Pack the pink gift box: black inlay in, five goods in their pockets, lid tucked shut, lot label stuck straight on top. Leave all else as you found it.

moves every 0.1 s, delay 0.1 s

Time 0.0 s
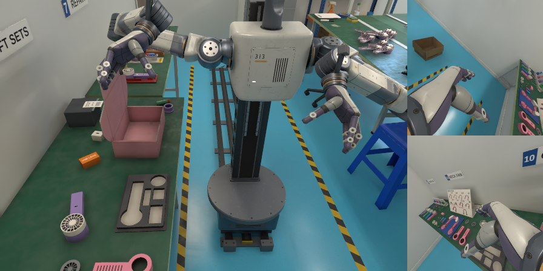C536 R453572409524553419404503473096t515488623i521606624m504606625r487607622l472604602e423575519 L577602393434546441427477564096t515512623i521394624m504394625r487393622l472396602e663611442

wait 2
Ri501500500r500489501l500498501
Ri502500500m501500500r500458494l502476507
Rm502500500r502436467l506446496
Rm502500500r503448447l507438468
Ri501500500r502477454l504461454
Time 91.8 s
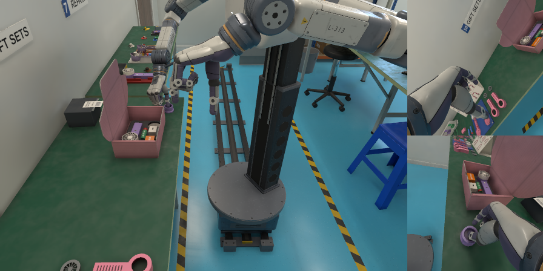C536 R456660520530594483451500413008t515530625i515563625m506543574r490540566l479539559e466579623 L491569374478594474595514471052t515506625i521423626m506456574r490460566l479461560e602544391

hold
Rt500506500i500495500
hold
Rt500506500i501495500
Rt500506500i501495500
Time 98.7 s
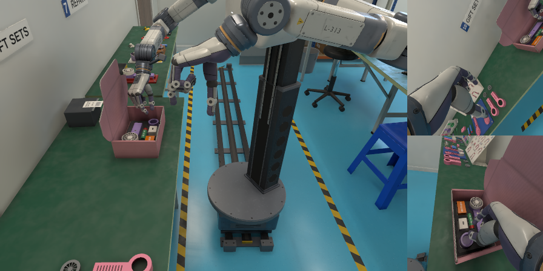C536 R445641487529594481445500416011t515528624i515566625m507543574r490540566l479539560e454588597 L489571374481594473596511473046t515501625i518425626m506456574r490460566l479461560e601545391

R501479523496516497500i500504500 L454522506499490490500t500491499i499502499
R501480529496518497500 L449524510499489490500t500490500
R500483532496519497500 L449523513500489492500t500490500i500501500
R499487534496519498500 L450523516502489493500t500489500
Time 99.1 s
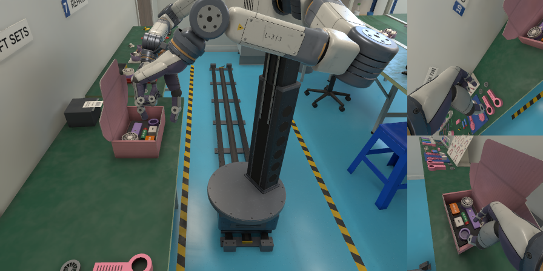C536 R445634494528592471430499429021t515521624i515572625m507543574r490540566l479539560e459585609 L474578376496596471599500485034t515490625i515427625m506456574r490460566l479461560e579551387

R498491534495518498500 L452522519504490495500t500498500i500503500r500500499
R496496535495518498500 L453522522506490496500t500494499i500509499m500500497r500499498l500500498
R493499535495519498500 L454521524507491498500t500499500i500502500m500500499r500499500l500499500
R490500535494519498500e517480528 L456522527508492499500t500494499i500503499r500500499l500500499e456507516
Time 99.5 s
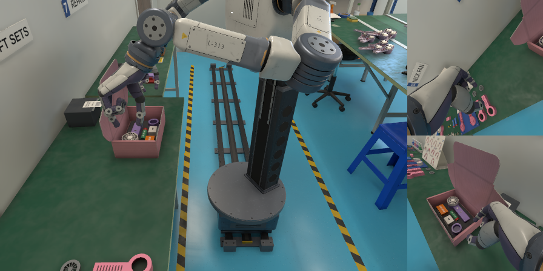C536 R444629508521589459413497450022t515521624i515573625m507543574r490540566l479539560e467580623 L454588384508597477600492499024t515483625i515430625m506456574r490460566l479461559e555556391

R486501533494518498500 L460522529510493500500t500498500i500495500m500500502r500500501l500500501e462508517
R481500528494518498500 L462523531513494502500e467511518
R477498522493518498500 L466525532514494503500
R473495513493518498500 L469527532515495504500
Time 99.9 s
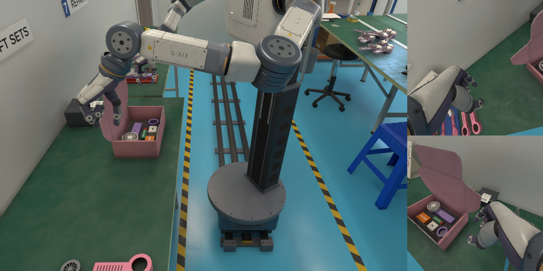C536 R436629522509584446403497478022t515521624i515573625m507543574r490540566l479539560e473573633 L435598398509599495599491509021t515479624i515428625m506457574r490460566l479461559e537560398

R471492504493518498500 L472528533517496505500
R470488496493519498500 L477529532518498505500
R472486490493518498500 L481530529518499506500
R479488489495514499500 L485529526518499506500
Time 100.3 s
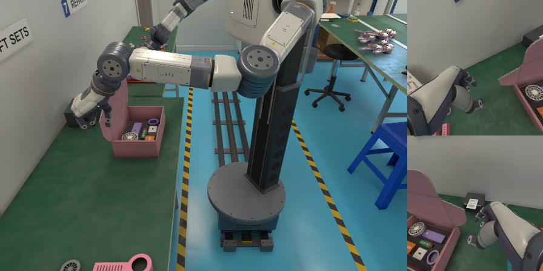C536 R426626524498578438400498501022t515521624i515573625m507543574r490540566l479539560e476577632 L425608411504599517599494512022t515479624i515428625m506457574r490460566l479461560e529568406

R485491490496510500500 L489528524517499506500
R492495495498505500500 L493522519514500505500
R497498498 L495516513510500504500
L497508507506500502500
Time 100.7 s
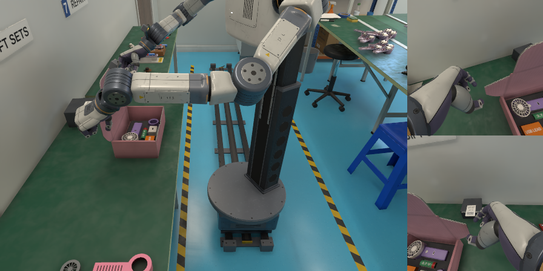C536 R418622520489574434401500516022t515521624i515573625m507543574r490540566l479539560e475585626 L420620422496591541599499512022t515479624i515428625m506457574r490460566l479461560e528577412

hold
hold
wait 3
L501500500
hold
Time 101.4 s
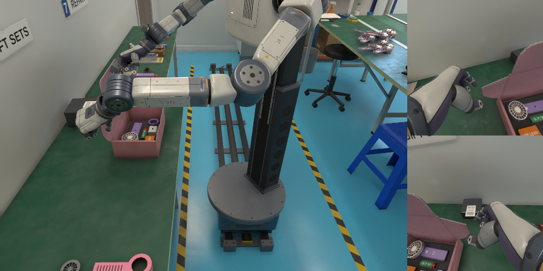C536 R418622520489574434401500516022t515521624i515573625m507543574r490540566l479539560e475585626 L419621423495590544599500512022t515479624i515428625m506457574r490460566l479461560e527579413

hold
hold
R501500496500501500500t500505500i500495500 L499500505500501500500t500495500i500503500
R501500491 L499500510
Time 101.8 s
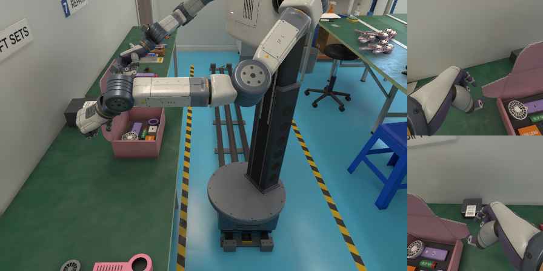C536 R418622520489574434401500516022t515521624i515573625m507543574r490540566l479539560e475585626 L419621423495590544599500512022t515479624i515428625m506457574r490460566l479461560e528579413

R501500488i500495500 L499500513i500503500
R500500488t500504500i500495500 L500501512t500496500i500503500
R500500490t500503500i500495500 L500501510t500497500i500503500
R500500494t500503500i500495500 L500500506t499497500i499503500
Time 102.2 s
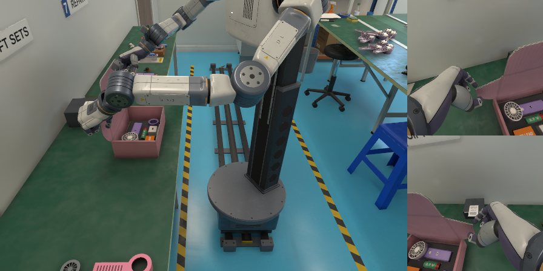C536 R419622515489574434401500517013t515527624i515566625m507543574r490540566l479539560e475589622 L419621428495590544599500511014t515473624i516431625m506457574r490460566l479461560e527580414

R500500498t500504500i500495500 L500500503t499496500i499503500
R501500499500501500500t500504500i500495500 L500500501500499500500t500496500i500504500e502498497
R504501499500507500500t500504500i501495500e502510493 L503500501500494500500i500504500
R507500498500513500500t500504500i501494500 L507499500500488500500t500496500i500504500
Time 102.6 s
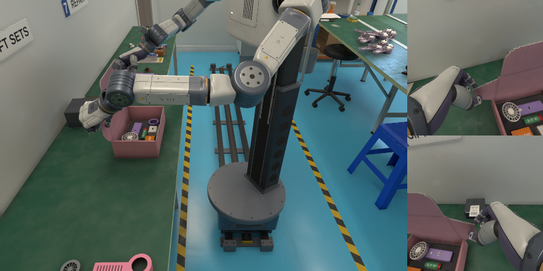C536 R419622514488574434402500518005t515531624i515560626m507543574r490540566l479539560e474591621 L419621430495590544599500512008t515469624i515435625m506457574r490460566l479461560e528580413

R510499497500516500500t500504500i501494500 L510501502500485500500i500504500
R511500496500517500500t500504500i501494500 L511500503500485500500t500496500i501504500
R512500495500517500500t500504500i500499499 L511500505500485500500t500496500i501504500
R512501494500517500500t500504500i500500499 L511500505500486500500t500496500i501505500
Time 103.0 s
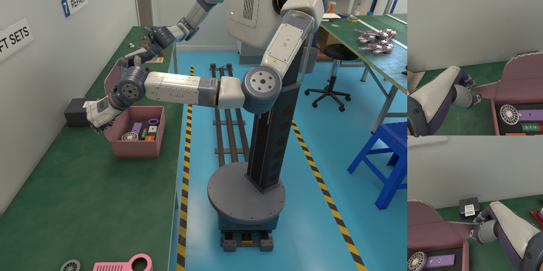C536 R422622513473574439408500540000t515536624i516555626m507543574r490540566l479539560e478600613 L423621430486590541595500532002t515465624i516439625m506457574r490460566l479461560e534582410

R513500493500517500500t500504500 L511500506500487500500t500496500i500505500
R513500492500515500500t500504500 L512500507500488500500t500496500i500499500
R513500490500514500500t500504500i500499500e507517468 L512500508500489500500t500496500
R512501490500513500500t501503499i501495499 L512500509500490500500t500498500i500503499
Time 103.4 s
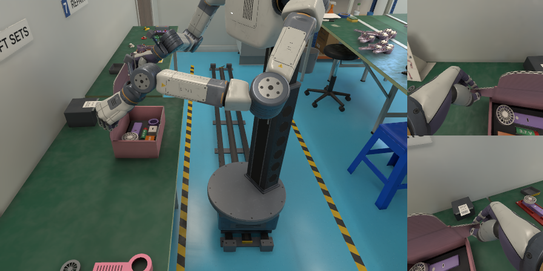C536 R427622511460574446420500559000t515540624i516558626m507543574r490540566l479539560e483611600 L427621433478590538587500549000t515460624i516440626m506456574r490460566l479461560e540585409

R511501488501510500500t501510496i502485495m500500498r500501498l500500498 L510500511500493500500t500496498i501511497m500500499r500500499l500500499
R509501488501508500500t503517492i504476489m500500497r500500497 L508501511500495500500t501489495i503519494m500500497r500500497l500500497
R506500491500504500500t503518492i504475488m500500497l501500497 L505501507t502482491i504524490m500500497l501500497
Rt505518492i504476489m500500497r500500497 Lt504482492i504523490m500500497r500500497
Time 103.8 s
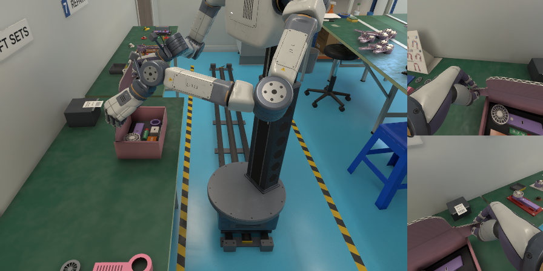C536 R430622507453574453429500571000t513544623i517555625m507544571r490540564l479539558e486616589 L431621436474590535582501558000t513456623i517443625m506456572r490460564l478461558e543588410

Rt506517493m500500497r500500497l501501497 Lt506484492m500500497r500500497l501499498
Rm500500497 Lt507484493m500500497l501500498
Rt507517493m500500497r500500497l500500498 Lm500500497r500500497l500500498
Rm500500497l500500498 Lt508484493m500500497r500500497l500500498
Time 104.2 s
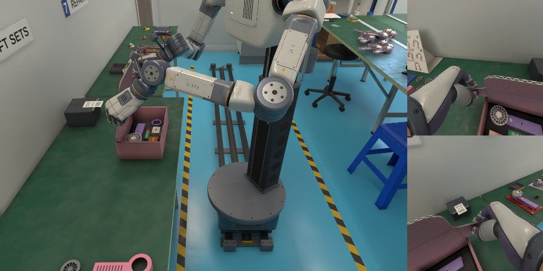C536 R431622507453574453429500571000t512545622i518555625m507544568r491540560l479540555e486616587 L431621436474590535581501558000t512455622i518444625m506456568r491460561l479460555e543588410

R499500500t504508497i501488495m500500499r500500499l500500499 L500501501501500499500t504492497i501511496m500500499r500500499l500500499
R499500504t500499500i500499500m500500502r500500501l500500501 L499501497t500499500i501500500m500500502r500500501l500500501
R498501508500498500500t500498500i500502500 L498502491501501500500t500502500i500498500
R498502510500496500500t500496500i500504500 L499502485500503500500t500504500i500496500
